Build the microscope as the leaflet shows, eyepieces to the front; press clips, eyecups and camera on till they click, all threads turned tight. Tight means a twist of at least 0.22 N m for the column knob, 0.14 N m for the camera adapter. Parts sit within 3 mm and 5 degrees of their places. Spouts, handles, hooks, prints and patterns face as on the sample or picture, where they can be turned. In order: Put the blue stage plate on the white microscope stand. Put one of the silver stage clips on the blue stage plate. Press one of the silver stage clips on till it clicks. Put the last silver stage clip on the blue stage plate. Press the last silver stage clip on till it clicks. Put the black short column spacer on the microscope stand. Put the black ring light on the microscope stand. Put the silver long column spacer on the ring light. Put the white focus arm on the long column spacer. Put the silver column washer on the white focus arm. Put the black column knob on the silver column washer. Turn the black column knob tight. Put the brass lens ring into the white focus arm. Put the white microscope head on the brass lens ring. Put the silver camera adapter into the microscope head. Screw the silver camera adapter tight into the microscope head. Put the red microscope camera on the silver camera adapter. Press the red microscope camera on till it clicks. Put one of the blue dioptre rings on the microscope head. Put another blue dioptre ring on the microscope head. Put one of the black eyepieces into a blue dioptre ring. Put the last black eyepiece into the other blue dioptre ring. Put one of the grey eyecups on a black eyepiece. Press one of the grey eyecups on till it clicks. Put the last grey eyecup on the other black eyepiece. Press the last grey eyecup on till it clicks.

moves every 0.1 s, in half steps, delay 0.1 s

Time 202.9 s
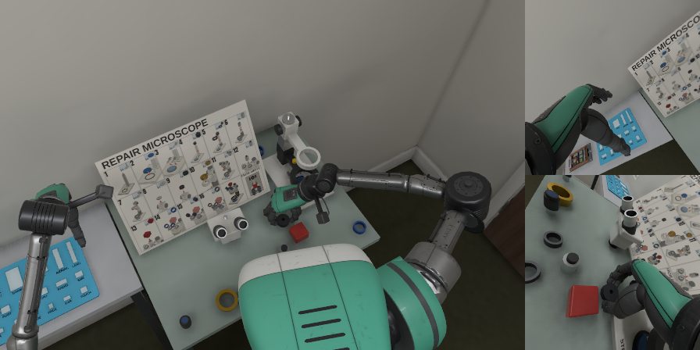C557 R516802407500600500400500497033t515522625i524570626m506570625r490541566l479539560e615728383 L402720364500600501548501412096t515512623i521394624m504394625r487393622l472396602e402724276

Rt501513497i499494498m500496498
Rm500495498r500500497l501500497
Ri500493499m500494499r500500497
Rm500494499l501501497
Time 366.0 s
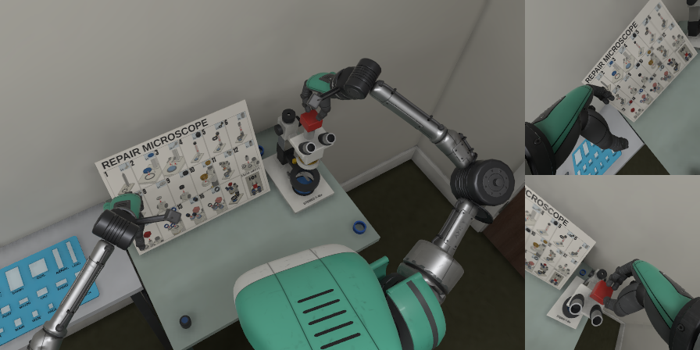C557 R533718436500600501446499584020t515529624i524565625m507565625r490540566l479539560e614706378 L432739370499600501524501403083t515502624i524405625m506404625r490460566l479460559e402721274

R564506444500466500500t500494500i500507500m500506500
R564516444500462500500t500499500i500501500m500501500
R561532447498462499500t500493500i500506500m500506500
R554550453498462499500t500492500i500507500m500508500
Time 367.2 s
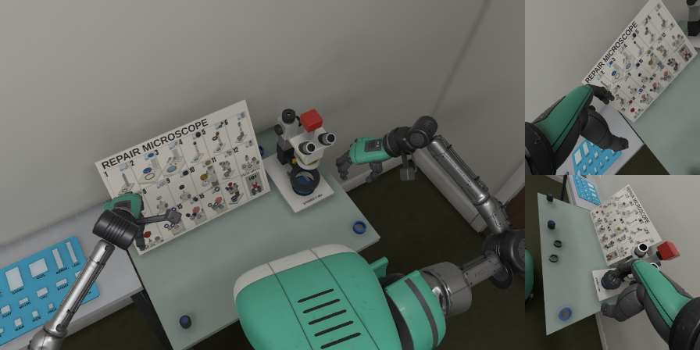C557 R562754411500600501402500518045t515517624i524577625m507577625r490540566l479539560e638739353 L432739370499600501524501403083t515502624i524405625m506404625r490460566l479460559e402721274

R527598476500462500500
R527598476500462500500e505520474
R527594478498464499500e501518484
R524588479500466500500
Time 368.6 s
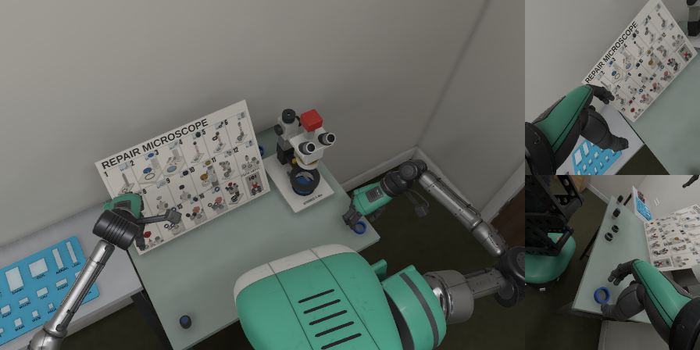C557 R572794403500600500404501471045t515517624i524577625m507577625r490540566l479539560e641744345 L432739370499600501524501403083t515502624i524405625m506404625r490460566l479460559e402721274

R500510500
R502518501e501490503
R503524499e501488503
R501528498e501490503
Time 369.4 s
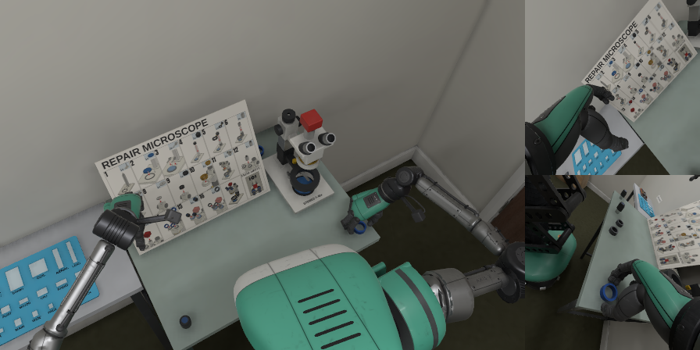C557 R572802403500600500404501471045t515517624i524577625m507577625r490540566l479539560e641741346 L432739370499600501524501403083t515502624i524405625m506404625r490460566l479460559e402721274

hold
hold
R500500500t500505500i500495500m500495500
hold
Ri500495500m500495500
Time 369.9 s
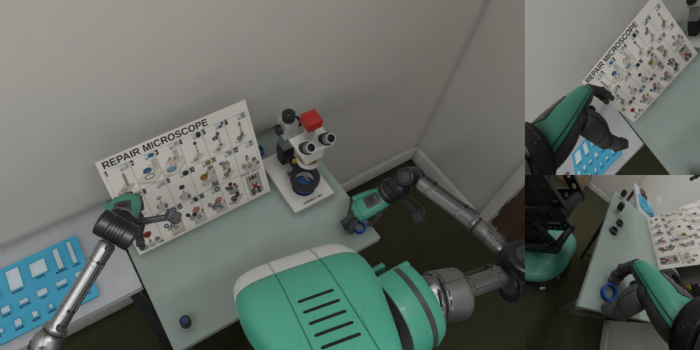C557 R572802403500600501404500471044t515518624i524576626m507576625r490540566l479539560e641741346 L432739370499600501524501403083t515502624i524405625m506404625r490460566l479460559e402721274

Rt500504500i500495500m500495500
Ri500495500m500495500
Rt500503500i500495500m500495500
Rt499500500i500499500m500499500
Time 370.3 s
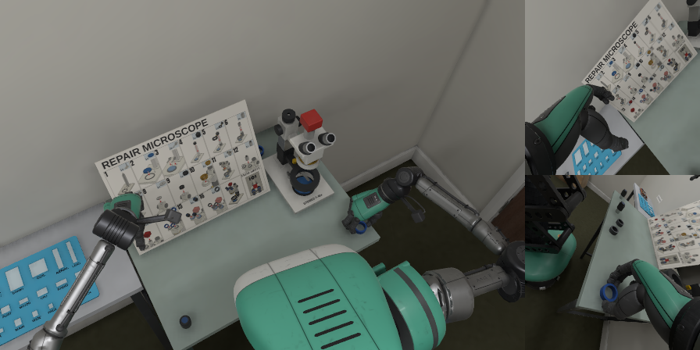C557 R572802403500600501404501471033t515522624i524570626m507570625r490540566l479539560e641741346 L432739370499600501524501403083t515502624i524405625m506404625r490460566l479460559e402721274

Rt500505499i500498499m500498499l500500499
Rt501510498i499497499m499497498r500500497l500500497
Rt502513498i499495499m499495498
Rt501511498r500500497l501500497
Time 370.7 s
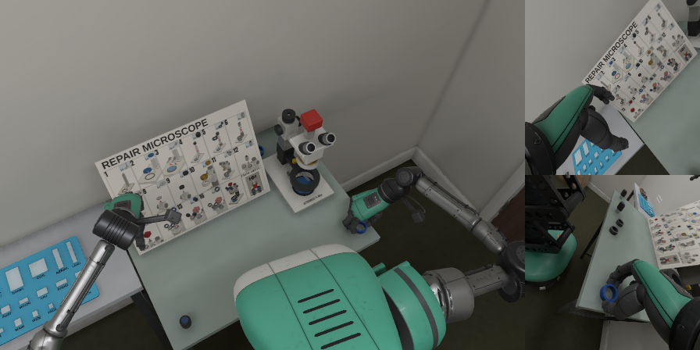C557 R572802403500600501404501471031t515522624i524568625m506569625r490540565l479539559e641741346 L432739370499600501524501403083t515502624i524405625m506404625r490460566l479460559e402721274

Rt501511498i499494499m500494499r500500497l501501497
hold
Rr500500497l500500498
Rm500494498r500500497l500500498
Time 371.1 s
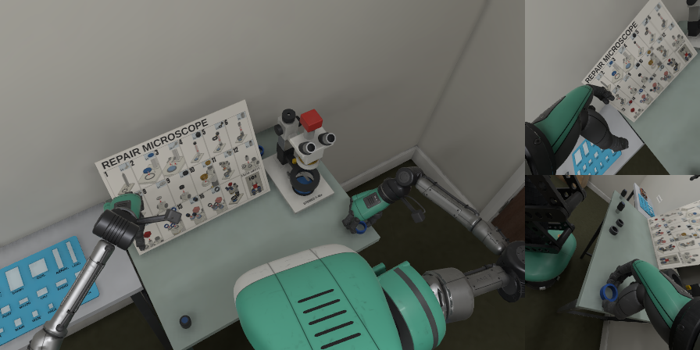C557 R572802403500600501404501471030t515523624i523568626m506569626r490540561l479540555e641741346 L432739370499600501524501403083t515502624i524405625m506404625r490460566l479460559e402721274

R500498500
R500494500t500511498r500501498l500501498
R498482499
R498470499
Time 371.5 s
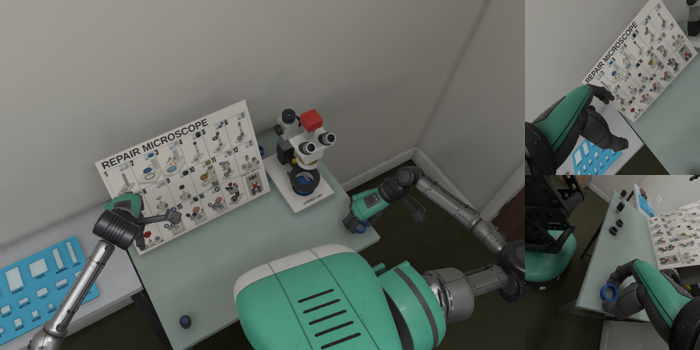C557 R572802403500600500404501471030t515523624i523568626m506569625r490540558l479540553e641741346 L432739370499600501524501403083t515502624i524405625m506404625r490460566l479460559e402721274

R493454502503502503500r499501499l500501499
R483438505508504507500
R473424510511506510500
R464412511515510512500r500501499e500508494
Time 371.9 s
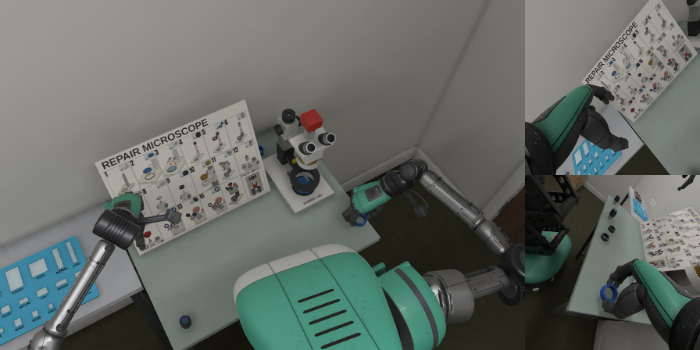C557 R570791404497600505404498473030t515523624i523568626m506569625r490541557l478541552e641741344 L432739370499600501524501403083t515502624i524405625m506404625r490460566l479460559e402721274

R459406513516512514500e499512497
R459402515518512515500e496510505
R456402517520510515500
R454402516520510515500
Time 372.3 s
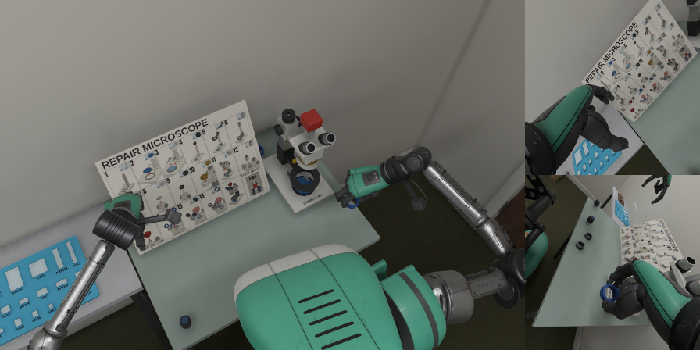C557 R561770407488598518402492480030t515523624i523568626m506569625r490542556l478541551e641743344 L432739370499600501524501403083t515502624i524405625m506404625r490460566l479460559e402721274

R452406515520512515500
R449406518519512517500
R447406520519512517500
R444410521520512515500
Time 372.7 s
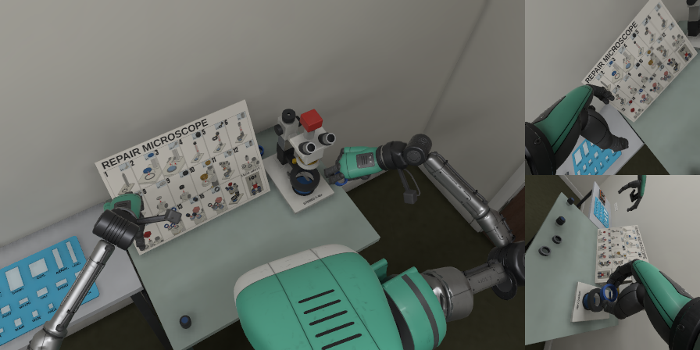C557 R550749412479592533402483487030t515523624i523568626m506569625r490542556l478541551e640740349 L432739370499600501524501403083t515502624i524405625m506404625r490460566l479460559e402721274

R444416521518510515500
R447422520518510515500
R454444522514508513500
R462480525510506508500
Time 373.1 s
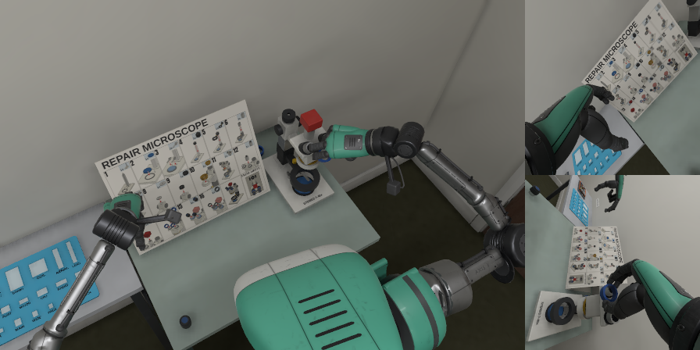C557 R538732417473584547404474491030t515523624i523568626m506569625r490542556l478541551e637733357 L432739370499600501524501403083t515502624i524405625m506404625r490460566l479460559e402721274

R475504523507504505500
R487512514
R496508505
hold
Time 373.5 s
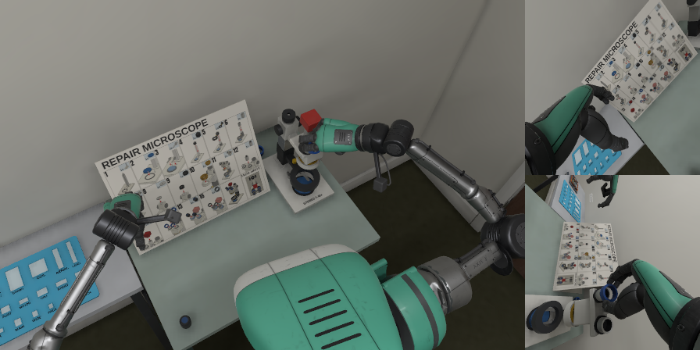C557 R533732421472582550404472493030t515523624i523568626m506569625r490542556l478541551e635730360 L432739370499600501524501403083t515502624i524405625m506404625r490460566l479460559e402721274

hold
R500500500
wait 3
R497502501
R495506502
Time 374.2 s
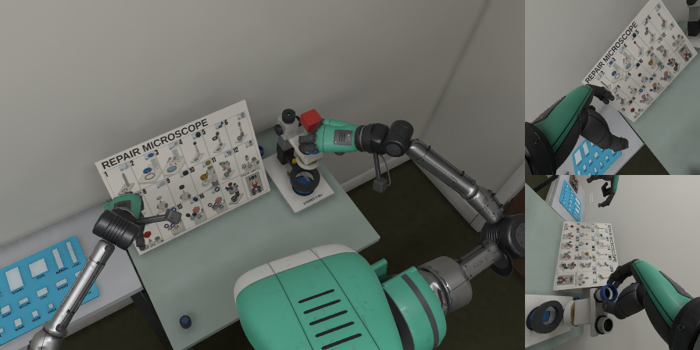C557 R533732421472582551404472492030t515523624i523568626m506569625r490542556l478541551e635730360 L432739370499600501524501403083t515502624i524405625m506404625r490460566l479460559e402721274

R497506503
R499504504
R499502504
R497502501
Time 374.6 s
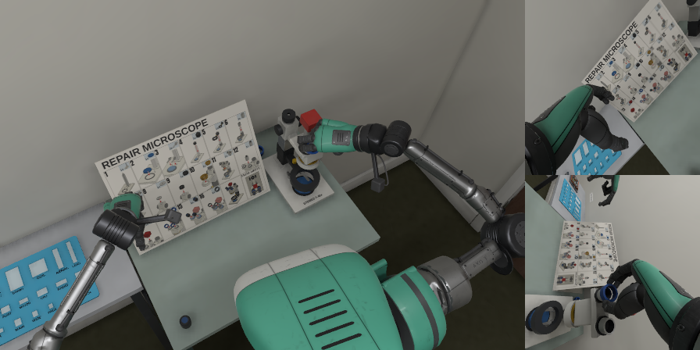C557 R532733422472582551404472492030t515523624i523568626m506569625r490542556l478541551e635730361 L432739370499600501524501403083t515502624i524405625m506404625r490460566l479460559e402721274

hold
R499502497
hold
R501502498
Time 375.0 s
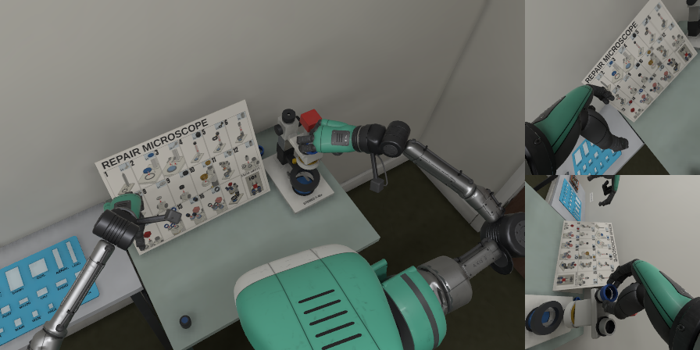C557 R532734422472582551404472492030t514523624i523568626m506569625r490542556l478541551e635730361 L432739370499600501524501403083t515502624i524405625m506404625r490460566l479460559e402721274

R502502501
hold
R501498503
R501498503
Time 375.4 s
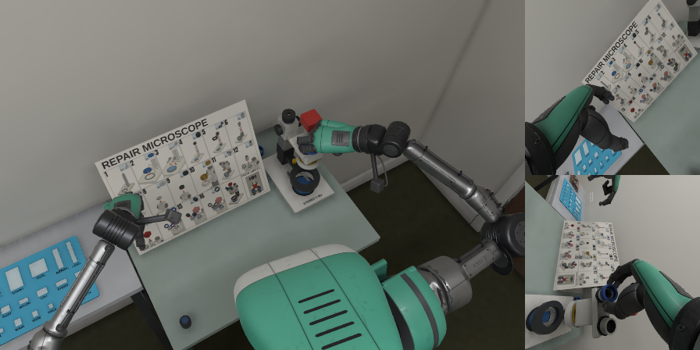C557 R532734422472582551404472492030t514523624i523568626m506569625r490542556l478541551e635730360 L432739370499600501524501403083t515502624i524405625m506404625r490460566l479460559e402721274

R499500502
R497502501
hold
hold
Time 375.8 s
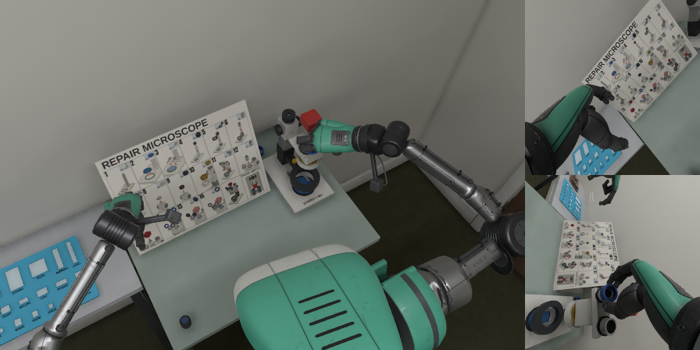C557 R532734422472582551404472492030t514523624i523568626m506569625r490542556l478541551e635730361 L432739370499600501524501403083t515502624i524405625m506404625r490460566l479460559e402721274

hold
R500502500
R499504502
R499508504
R496510505
R496510505502500501500
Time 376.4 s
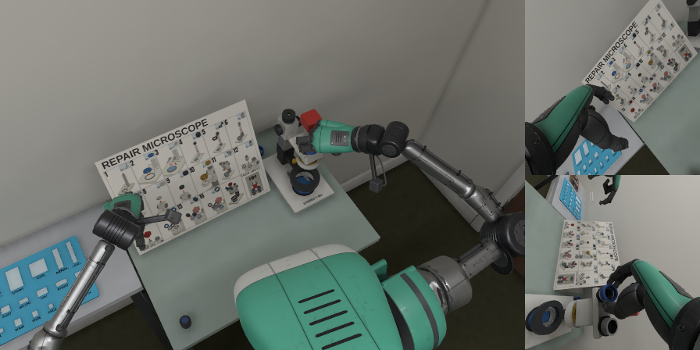C557 R532735423472582551404472492030t514523624i523568626m506569625r490542556l478541551e635730361 L432739370499600501524501403083t515502624i524405625m506404625r490460566l479460559e402721274

R496510505
R498508506
R499506504
hold
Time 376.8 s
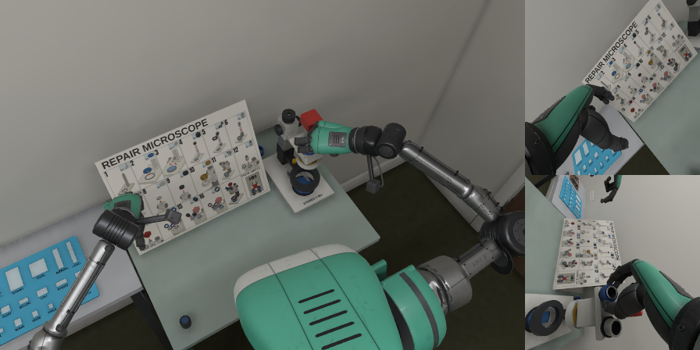C557 R531738424471581551405471492030t514523624i523568626m506569625r490542556l478541551e635730361 L432739370499600501524501403083t515502624i524405625m506404625r490460566l479460559e402721274

hold
hold
Rt500506499i500497499m500497499
Rt499500500i500499500m500499500
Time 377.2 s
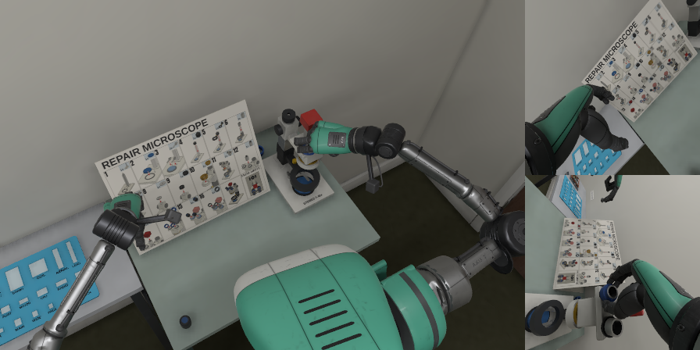C557 R531738424472581551404471492030t514523624i523568626m506569625r490542556l478541551e635730361 L432739370499600501524501403083t515502624i524405625m506404625r490460566l479460559e402721274

Rt500499500i500501500m500501500
Rt500499500i500502500m500502500
Rt500498500i500503500m500503500
Rt500497500i500503500m500503500
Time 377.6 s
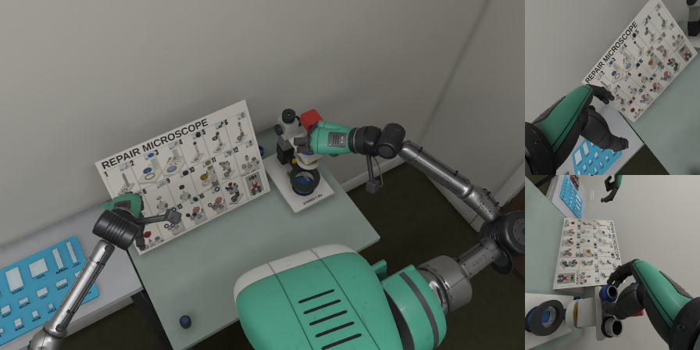C557 R531738424472581551404471492034t514521624i524570626m506570626r490542556l478541551e635730361 L432739370499600501524501403083t515502624i524405625m506404625r490460566l479460559e402721274

Rt501494500i500507500m500506500r500500503l500499501
Rt501496500r500499504l501497503
Rt501498500r500497505l501498505
Rr500499505
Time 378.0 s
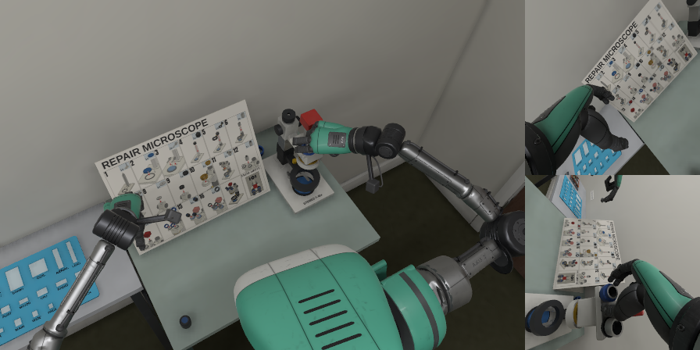C557 R531738424472581551404471492045t515516624i524576626m506576626r490541559l479539553e635730361 L432739370499600501524501403083t515502624i524405625m506404625r490460566l479460559e402721274

Rr500500504l500500502
Rr500501503l500500502
Rr500500502
Rr500500502l500500502
Rl500500502
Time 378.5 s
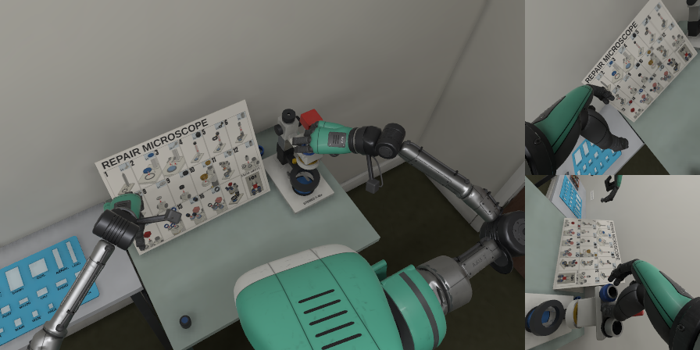C557 R531738424472581551404471492046t515516624i524577626m506577626r490541565l478539558e635730361 L432739370499600501524501403083t515502624i524405625m506404625r490460566l479460559e402721274

R501498498
R503494497
R505486491
R509478486
R515484474494502498500
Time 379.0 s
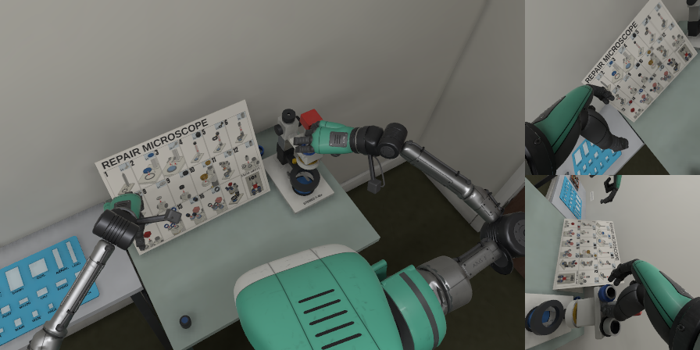C557 R531736423472581551404471492046t515516624i524577626m506577626r490541566l478539559e635730361 L432739370499600501524501403083t515502624i524405625m506404625r490460566l479460559e402721274

R521508458487504495500e507520481
R525534452480506491500e510528478
R530556451472508488500
R535568459469508487500
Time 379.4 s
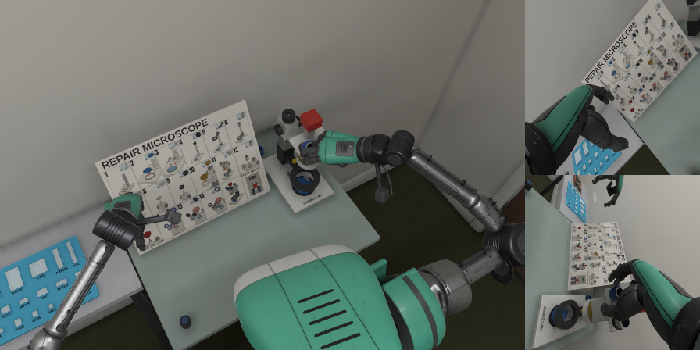C557 R536740414477587543403475499046t515516624i524577626m506577626r490541566l478539559e637734357 L432739370499600501524501403083t515502624i524405625m506404625r490460566l479460559e402721274

R538576471469510485500
R541576487469510485500
R542576502467510484500
R541572516469508487500
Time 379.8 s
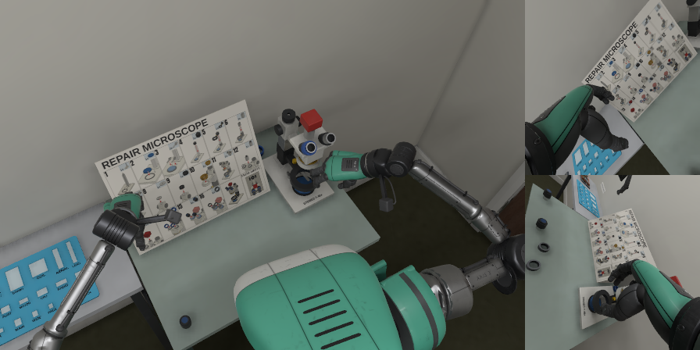C557 R545757408489597523401486510046t515516624i524577626m506577626r490541566l478539559e639738351 L432739370499600501524501403083t515502624i524405625m506404625r490460566l479460559e402721274

R540568526472508488500
R534556529478508490500
R528542524484506490500
R518528517489504494500
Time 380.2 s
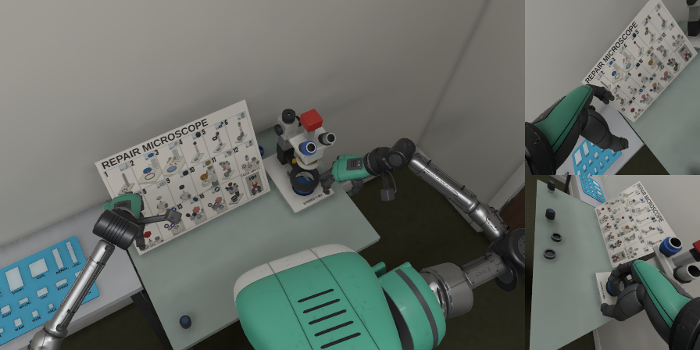C557 R554770413497600504402497518046t515516624i524577626m506577626r490541566l478539559e639736352 L432739370499600501524501403083t515502624i524405625m506404625r490460566l479460559e402721274

R509514510495502496500
R504506506
R501502503500500500500
R500500500
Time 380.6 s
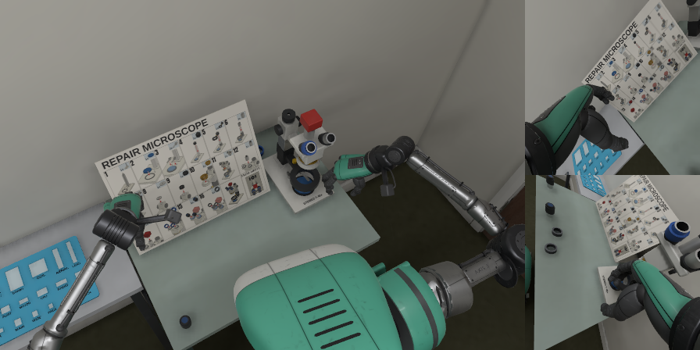C557 R555773415500600500402500519046t515516624i524577626m506577626r490541566l478539559e638735354 L432739370499600501524501403083t515502624i524405625m506404625r490460566l479460559e402721274

hold
hold
B500498500
B499493501
B498485501
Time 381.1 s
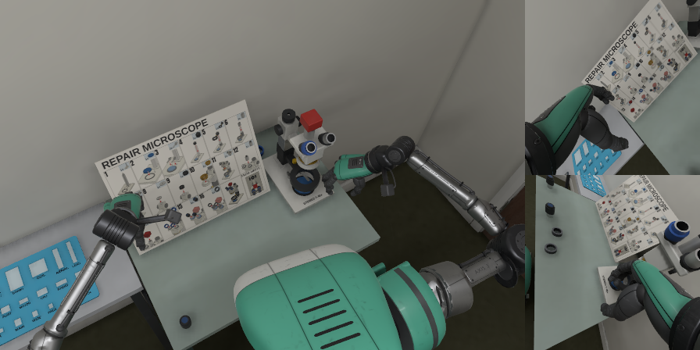C557 R556773415500600500402500519046t515516624i524577626m506577626r490541566l478539559e638735354 L432739370499600501524501403083t515502624i524405625m506404625r490460566l479460559e402721274

B498477502
B497469502
B497462503
B496456504
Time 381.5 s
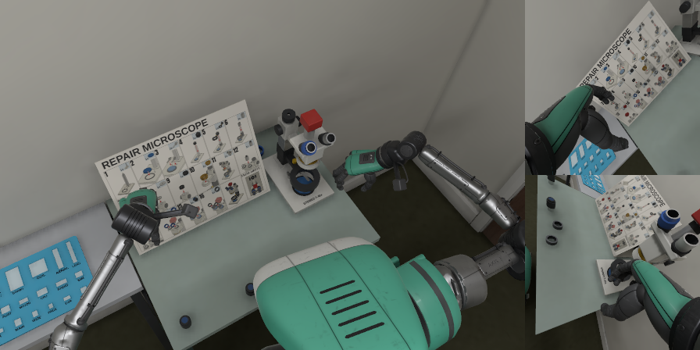C557 R565773419500600500402500518046t515516624i524577626m506577626r490541566l478539559e646735358 L442739373499600501525501403083t515502624i524405625m506404625r490460566l479460559e411721277

B496452504
B495448504
B495445504
B494443505
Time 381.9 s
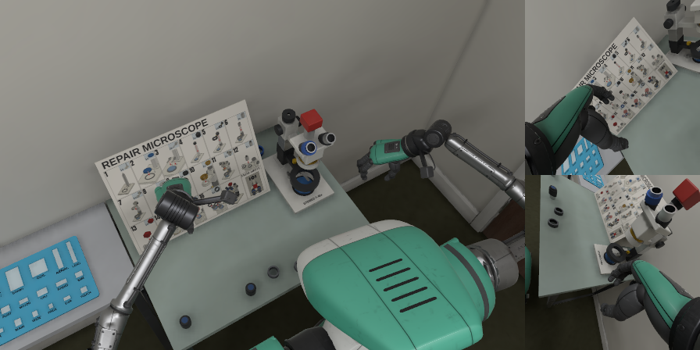C557 R583773428500600500401500517046t515516624i524577626m506577626r490541566l478539559e664735368 L460739381499600501526501403083t515502624i524405625m506404625r490460566l479460559e429721284

B494442505
B495442505
B495443504
B495446504
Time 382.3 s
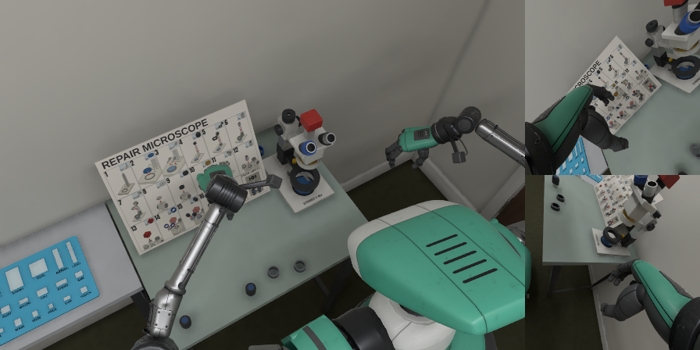C557 R604773439500600500401499516046t515516624i524577626m506577626r490541566l478539559e686735380 L482739390498600501527501404083t515502624i524405625m506404625r490460566l479460559e452721292

B495450504
B496455504
B496461503
B497468503
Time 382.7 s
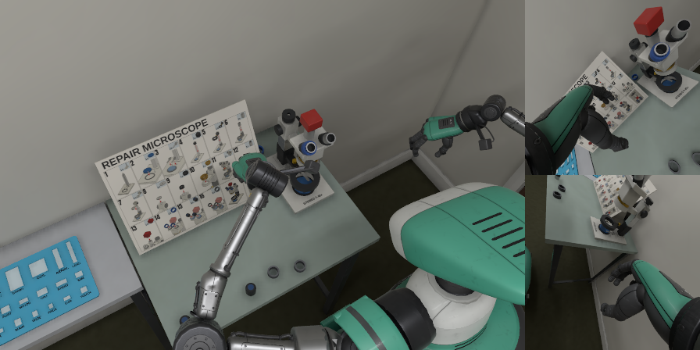C557 R621774449499600500401499515046t515516624i524577626m506577626r490541566l478539559e705735390 L500739398498600501528501404083t515502624i524405625m506404625r490460566l479460559e472721300

B498474502
B498482501
B499490501
B500496503
